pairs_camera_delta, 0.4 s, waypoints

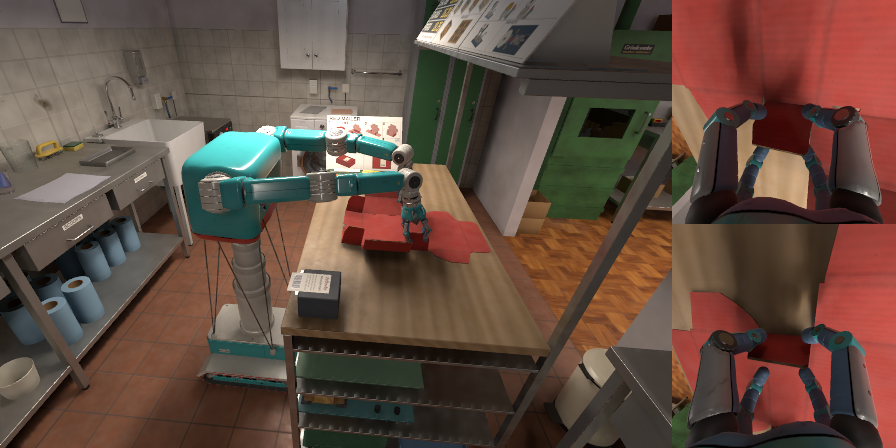R 288 43 1149, 23 88 42, -61 -21 77, 55, tips 0 -34 123, 34 0 123, 0 34 123, -34 0 123. L 311 -89 1363, 24 84 49, -74 48 -47, 55, tips 0 34 123, 34 0 123, 0 -34 123, -34 0 123. Base. Camera 688, 3 -85 -52

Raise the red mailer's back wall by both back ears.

R: position x=+0 y=+0 z=+0 grip=-1 thumb thumb_x=+0 thumb_y=+0 thumb_z=+0 index index_x=+0 index_y=+0 index_z=+0 middle middle_x=+0 middle_y=+0 middle_z=-1 ring ring_x=+0 ring_y=+0 ring_z=+0 | L: position x=+1 y=-1 z=+1 grip=+1 thumb thumb_x=+0 thumb_y=+0 thumb_z=+1 index index_x=+1 index_y=+0 index_z=+1 middle middle_x=+0 middle_y=+0 middle_z=+1 ring ring_x=+0 ring_y=+0 ring_z=+0 | base forward=+0 left=+0 turn_left=+0.0
